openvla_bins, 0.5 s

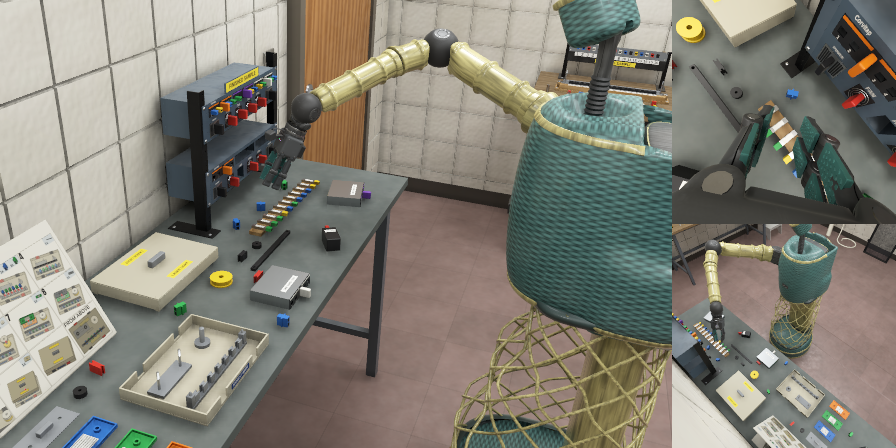R -190 -133 1998, -46 84 29, -29 -45 84, 38. Base. Camera 1851, 4 -89 -46

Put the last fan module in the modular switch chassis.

157 144 128 133 68 93 86 128 128 128
